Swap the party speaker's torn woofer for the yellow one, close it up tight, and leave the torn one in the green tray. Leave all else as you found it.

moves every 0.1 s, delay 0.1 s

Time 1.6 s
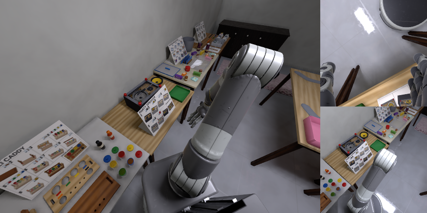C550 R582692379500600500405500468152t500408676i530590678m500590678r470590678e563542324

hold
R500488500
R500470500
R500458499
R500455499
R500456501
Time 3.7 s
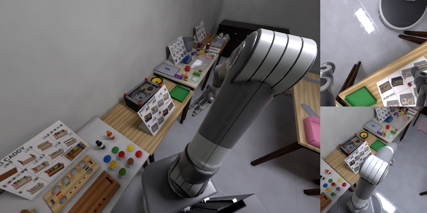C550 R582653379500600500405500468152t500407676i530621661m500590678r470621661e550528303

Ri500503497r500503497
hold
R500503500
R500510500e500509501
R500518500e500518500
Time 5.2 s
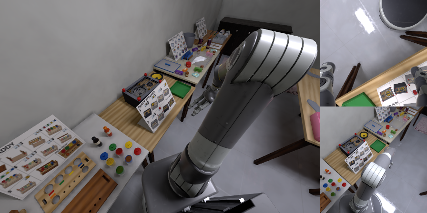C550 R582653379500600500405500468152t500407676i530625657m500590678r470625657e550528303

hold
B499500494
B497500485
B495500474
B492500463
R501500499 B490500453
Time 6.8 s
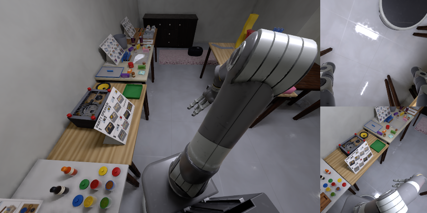C550 R583653378500600500405500468152t500407676i530625657m500590678r470625657e550528303

B487501437
B489501444
B490501453
R499500501 B492501462
B494500472
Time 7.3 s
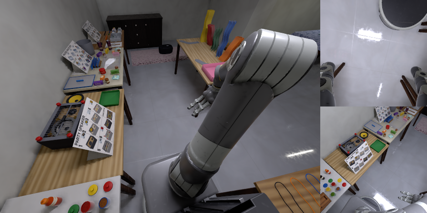C550 R583653378500600500405500468152t500407676i530625657m500590678r470625657e550528303

B497500483
R498500501
B507500502
B520500509
B533501515
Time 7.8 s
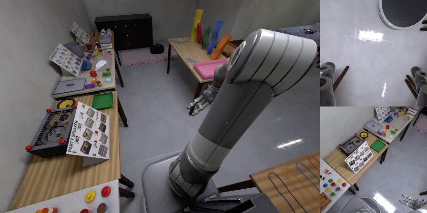C550 R582653379500600500405500468152t500407676i530625657m500590678r470625657e550528304

B545501521
B553501524
B558502526
R499500501 B560502528
B558502526
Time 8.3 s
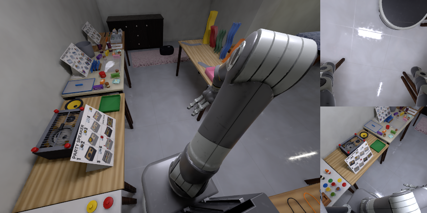C550 R582653379500600500405500468152t500407676i530625657m500590678r470625657e550528304

B552501523
B543501519
B532501515
B519500509
R501499497
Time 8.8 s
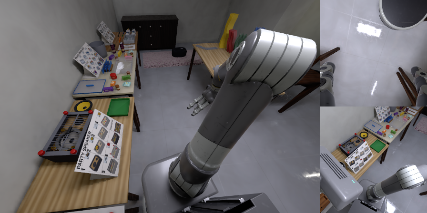C550 R582653378500600500405500468152t500407676i530625657m500590678r470625657e551528303

hold
B501500502
B503500503
R499501502 B503500503
B504500503
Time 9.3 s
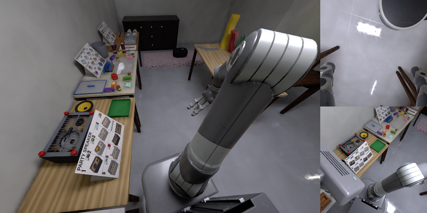C550 R582653378500600500405500468152t500407676i530625657m500590678r470625657e550528303

B505500503
B506500503
B507500503
B507500504
B508500504
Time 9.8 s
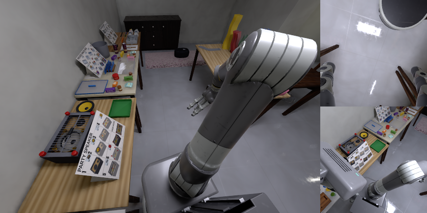C550 R582653378500600500405500468152t500407676i530625657m500590678r470625657e550528303

B509500504
B509500504
B509500504
B510500505
B510500505
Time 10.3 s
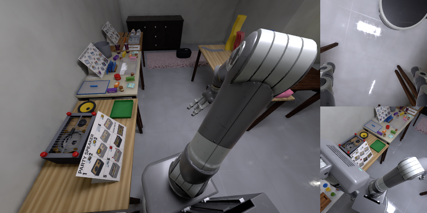C550 R582653378500600500405500468152t500407676i530625657m500590678r470625657e550528304

B511500505
B511500505
B510500505
B510500505
B511500505
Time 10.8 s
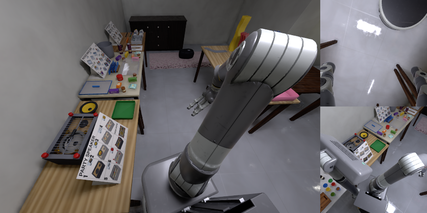C550 R582653378500600500405500468152t500407676i530625657m500590678r470625657e550528303

B511500505
B510500504
B509500504
B509500505
B509500505
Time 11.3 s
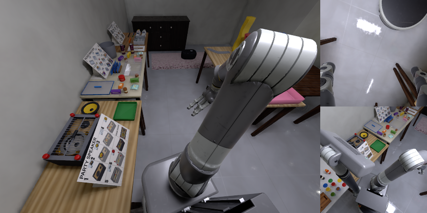C550 R582653379500600500405500468152t500407676i530625657m500590678r470625657e550528303

B508500504
B507500503
B507500503
B506500503
B505500503
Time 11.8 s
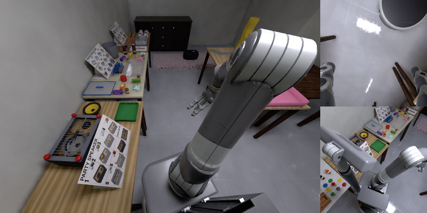C550 R582653379500600500405500468152t500407676i530625657m500590678r470625657e550528304

B505500502
B504500502
B503500501
hold
hold
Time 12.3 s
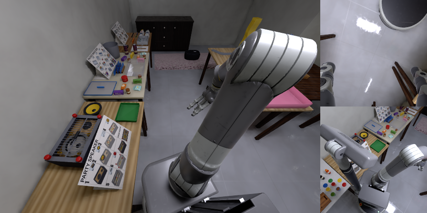C550 R582653378500600500405500468152t500407676i530625657m500590678r470625657e550528303

hold
hold
hold
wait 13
B498500498
B489500489
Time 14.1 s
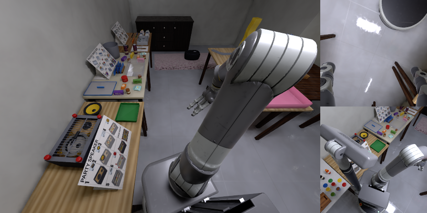C550 R582653378500600500405500468152t500407676i530625657m500590678r470625657e550528303

B474501474
R502499497 B460501460
R503499496 B451502451
B447503446
R500500500 B447503447
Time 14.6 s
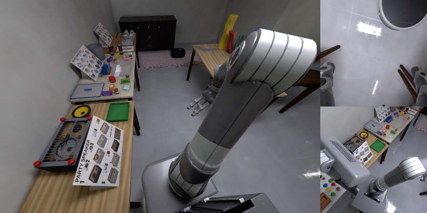C550 R582653378500600500405500468152t500407676i530625657m500590678r470625657e548528307

B454502456
B466501467
B481500482
R497501503 B497500493
B513500494
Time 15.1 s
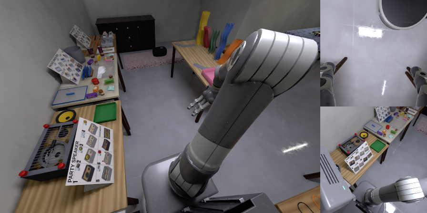C550 R582653379500600500405500468152t500407676i530625657m500590678r470625657e550528304

B527500488
B539500482
B549499478
B556499474
B560499474
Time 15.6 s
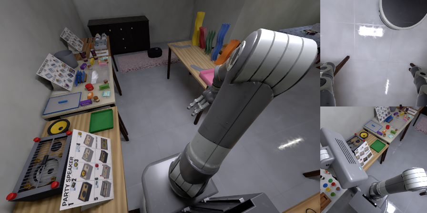C550 R582653379500600500405500468152t500407676i530625657m500590678r470625657e551528301

B560499473
B557498474
B550499478
B541499484
B529499488
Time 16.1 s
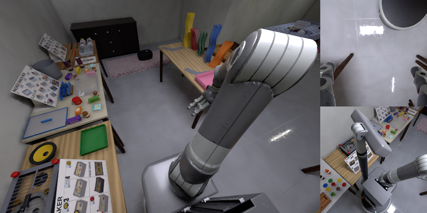C550 R582653378500600500405500468152t500407676i530625657m500590678r470625657e551528301

B516500493
B505500501
B502500507
B504500514
B507500521
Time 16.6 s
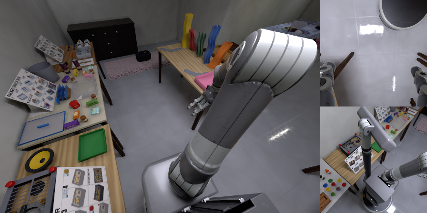C550 R582653379500600500405500468152t500407676i530625657m500590678r470625657e550528304

R499500502 B509500527
B511500533
R499500500 B514500539
B516500546
B518501552
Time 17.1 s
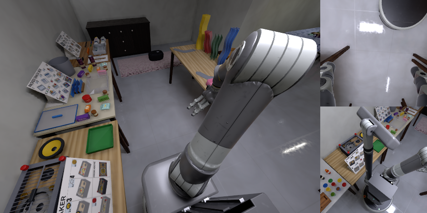C550 R582653379500600500405500468152t500407676i530625657m500590678r470625657e551528302

B520501557
B522501561
R499500501 B523501565
B524501570
B526502573
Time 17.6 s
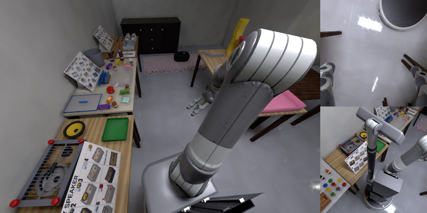C550 R582653379500600500405500468152t500407676i530625657m500590678r470625657e552528302

B527502577
B528502578
B529502581
B529502583
B529502583
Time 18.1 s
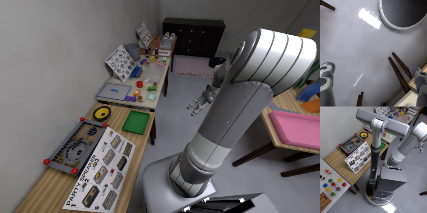C550 R582653379500600500405500468152t500407676i530625657m500590678r470625657e552528301

B529502583
B529503583
B529503583
B529502579
B528502577
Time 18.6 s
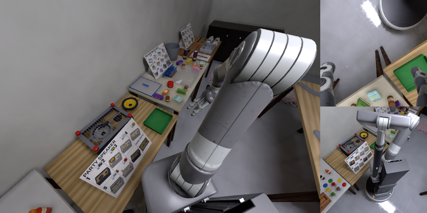C550 R582653379500600500405500468152t500407676i530625657m500590678r470625657e552528301

B527502577
B526502575
B525502570
B523502565
B522502561
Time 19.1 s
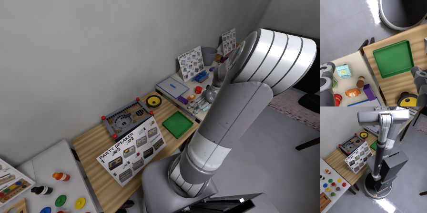C550 R582653379500600500405500468152t500407676i530625657m500590678r470625657e552528302

B520502556
B518501550
B516501545
R501500499 B514501540
B512501535
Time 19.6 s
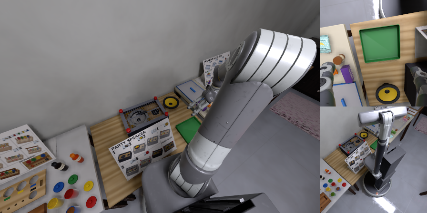C550 R582653379500600500405500468152t500407676i530625657m500590678r470625657e551528302

B510501528
B508501521
B505501514
R501499499 B502501508
hold
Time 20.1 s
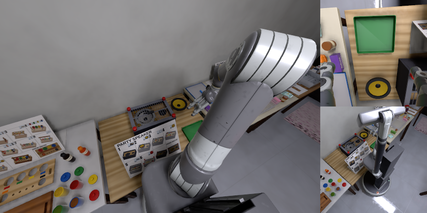C550 R582653379500600500405500468152t500407676i530625657m500590678r470625657e550528303

R501500499
hold
hold
hold
R489496498t500504500m500496500 B500500500
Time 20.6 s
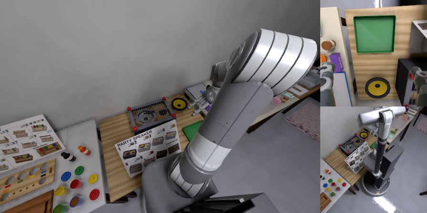C550 R582653378500600500405500468152t500407676i530625657m500590678r470625657e550528303

R476494496t500512500m500488500
R468495495m500489500
R465498495t500510499m500490499
R466500495500499500500t500508499m500490499
R466500494t500507500m500489500
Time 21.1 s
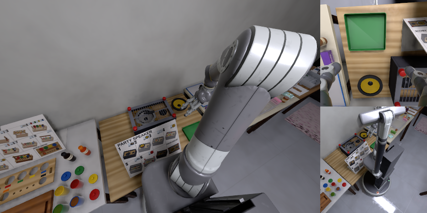C550 R568651376500600500405500468131t500421676i530625657m500575678r470625657e544526300

R464500494t500507500m500488500
R464500495t500507500m500488500
R465500495t500507500m500488500
R465499495t500508500m500488500
R465500494499499501500t500508499m500488500
